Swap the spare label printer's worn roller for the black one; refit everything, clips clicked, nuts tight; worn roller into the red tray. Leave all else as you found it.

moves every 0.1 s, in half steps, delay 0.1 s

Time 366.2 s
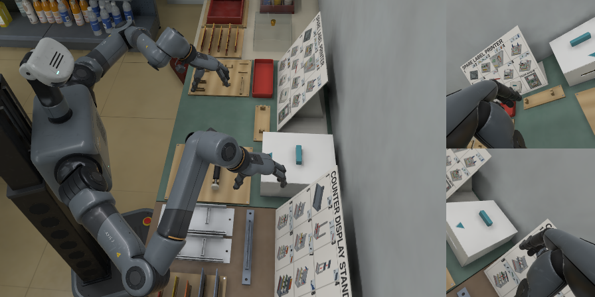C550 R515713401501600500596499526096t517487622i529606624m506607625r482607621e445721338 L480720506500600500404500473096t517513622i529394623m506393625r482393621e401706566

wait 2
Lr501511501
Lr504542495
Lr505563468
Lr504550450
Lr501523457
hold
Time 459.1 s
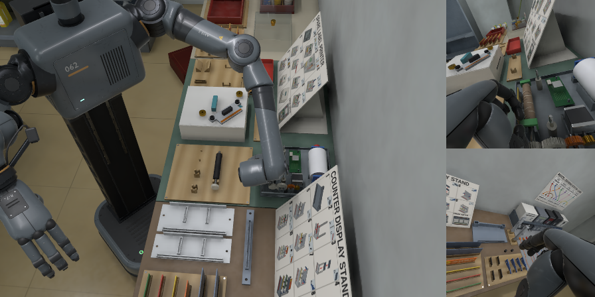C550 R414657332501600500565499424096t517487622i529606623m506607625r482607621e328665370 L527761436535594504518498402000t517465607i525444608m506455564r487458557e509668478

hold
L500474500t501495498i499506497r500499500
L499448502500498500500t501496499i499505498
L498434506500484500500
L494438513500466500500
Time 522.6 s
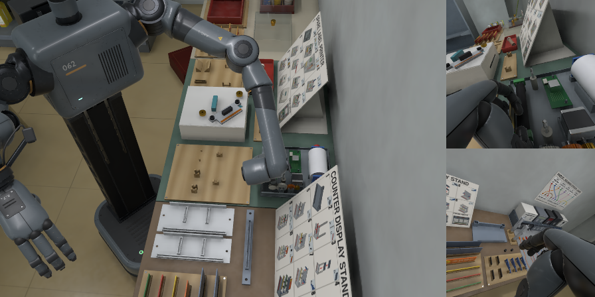C550 R413657333501600500565499424096t517487622i529606623m506607625r482607621e328664370 L531766440536593502516496401010t521471603i526433609m506456575r487460566e509671481

L503520507t496501505i500501500
L501502503t497501503i500502499
L498488499t498498502i500505498m500500497r500500498
L499482497t498494500i499507498r500500497
L492482490i500506498m500500497r500500497
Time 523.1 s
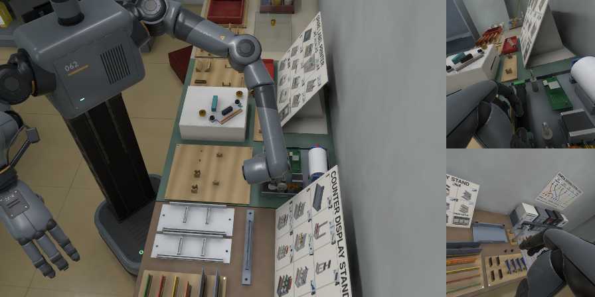C550 R415657332501600500565499424096t517487622i529606623m506607625r482607621e328664370 L531764440535594504516498401005t518470606i525438607m506456572r487460565e509669482

L483494479t500495499i500505499m500500497r500500497
L483506476t499504502i500496503m500500503r500500503
L493512485i500495503
L499514497
L501514503
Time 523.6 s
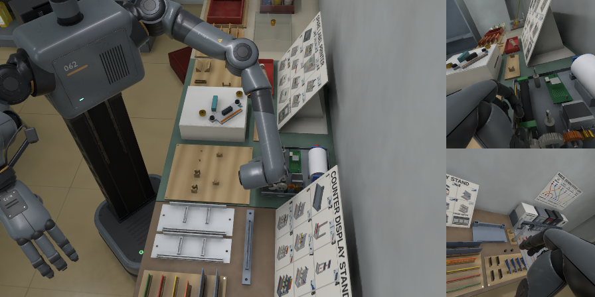C550 R414657332501600500565499424096t517487622i529606623m506607625r482607621e328664370 L528765436535594504516498401007t517470608i525437609m506456574r487460566e507671478

L501508503i500499500
hold
L500502500
Lt501500500
hold
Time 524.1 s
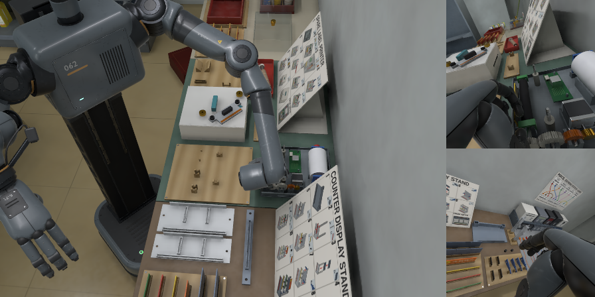C550 R414657332501600500565499424096t517487622i529606623m506607625r482607621e328664370 L528766436535594504516498401008t517471607i525436609m506456575r487460567e507672478

hold
hold
hold
Lt500496500i500505500
hold
Li500505500
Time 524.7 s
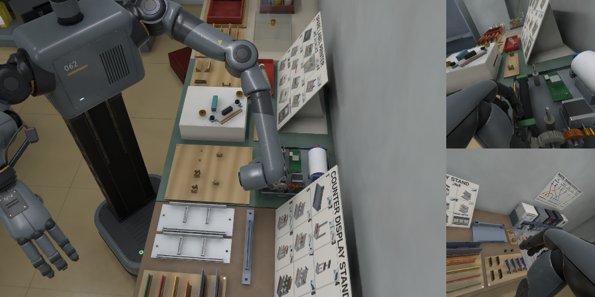C550 R414657332501600500565499424096t517487622i529606623m506607625r482607621e328664370 L528766436535594504516498401003t518468607i525440609m506456575r487460567e507672478

Lt500498500i500505500
Lt500498500i500505500
Lt500497500i500505500
Lt499497500i500500499
Lt500501500i500502499
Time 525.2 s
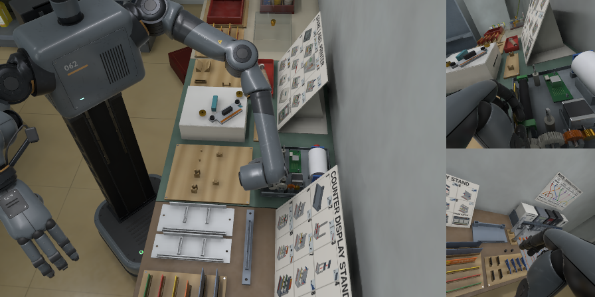C550 R414657333501600500565499424096t517487622i529606623m506607625r482607621e328664370 L528766436535594504516498401000t517465608i525444609m506456575r487460567e507672478

Lt500498499i500504498m500500499r500500499
Lt501497498i500506497m500500497r500500497
Lt501496498
L499496497t501495498i500507497m500500497r500500497
L499492497m500500497r500500497
L499490497m500500497r500500497
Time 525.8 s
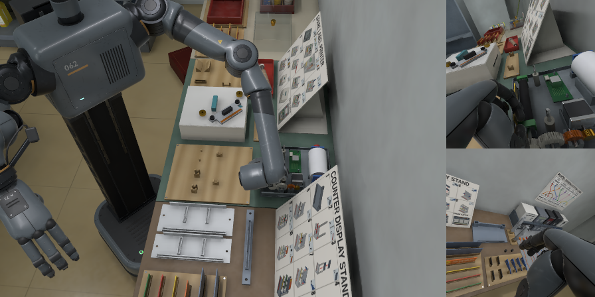C550 R415657332501600500565499424096t517487622i529606623m506607625r482607621e328664370 L528765436535594504516498401000t517465607i525444610m506456570r487460562e507672478

L500486500i500508495m500500497r500500497
L500482500m500500497r500500497
L498484499t501494497i500508495m500500497
Lt500496499i500503499m500500497r500499498
Lm500500497
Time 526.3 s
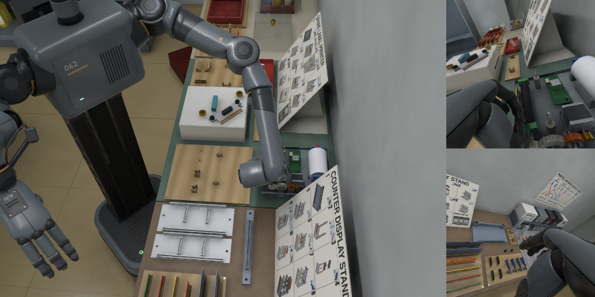C550 R414657332501600500565499424096t517487622i529606623m506607625r482607621e328664370 L528762436535594504516498401000t518461606i524450607m506456566r487459558e508670478

Li500503499m500499498r500499499
Lt501496498i500504498r500499499
L500490500t501497499i500502499r500499500
L500470500t500503500i500495500m500501505r500501504
L500466500t500510502i501487502m500502508r500501505
